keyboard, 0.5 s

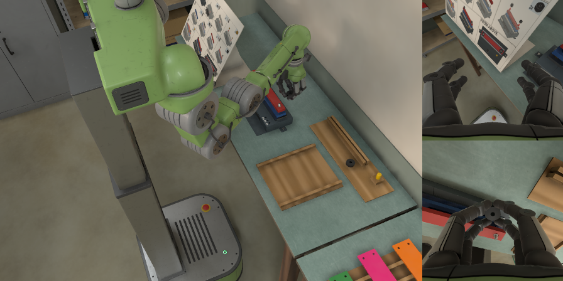R 214 1047 1041, 0 100 -1, 68 -1 -73, 2, tips 19 -9 146, 18 9 146, -18 9 146, -18 -9 146. L -127 1044 1160, 25 62 75, 95 0 -32, 101, tips 18 59 146, 18 -58 147, -18 -58 146, -18 59 147. Base. Camera 1999, -6 78 62, 100 8 0

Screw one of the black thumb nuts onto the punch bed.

R> a48 r18 w55 q20 x2
